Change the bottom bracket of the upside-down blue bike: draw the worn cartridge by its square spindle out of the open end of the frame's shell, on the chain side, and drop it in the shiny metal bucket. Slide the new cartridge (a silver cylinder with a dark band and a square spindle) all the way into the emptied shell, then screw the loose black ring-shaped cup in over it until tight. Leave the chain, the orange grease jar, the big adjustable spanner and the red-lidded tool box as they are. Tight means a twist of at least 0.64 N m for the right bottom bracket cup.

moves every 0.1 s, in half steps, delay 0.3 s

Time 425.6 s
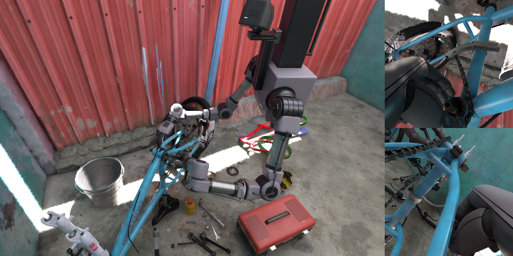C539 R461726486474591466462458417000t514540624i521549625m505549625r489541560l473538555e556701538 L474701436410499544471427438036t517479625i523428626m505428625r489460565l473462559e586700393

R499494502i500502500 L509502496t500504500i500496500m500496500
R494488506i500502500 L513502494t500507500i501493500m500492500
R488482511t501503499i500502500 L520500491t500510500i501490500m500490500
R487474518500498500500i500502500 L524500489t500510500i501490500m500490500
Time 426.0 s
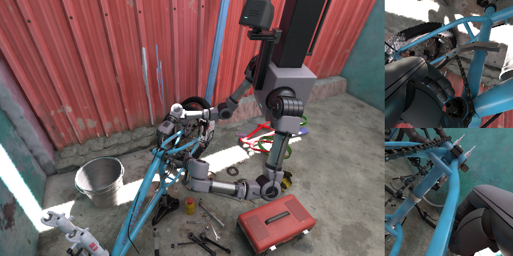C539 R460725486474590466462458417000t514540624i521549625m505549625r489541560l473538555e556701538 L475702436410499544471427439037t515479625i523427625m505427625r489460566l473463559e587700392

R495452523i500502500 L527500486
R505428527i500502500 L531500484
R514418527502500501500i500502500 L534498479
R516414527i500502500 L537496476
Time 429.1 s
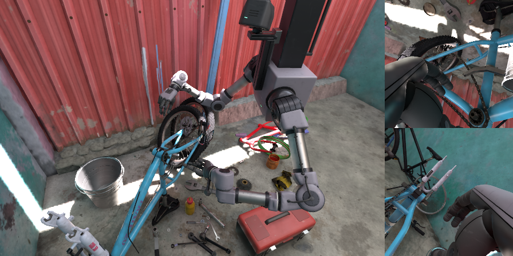C539 R466679502473590467463458417047t515515624i523578626m505577625r489540566l473537559e545693552 L498699422410499544471427439062t515492625i524414625m505414625r489460566l473463559e610676365

done
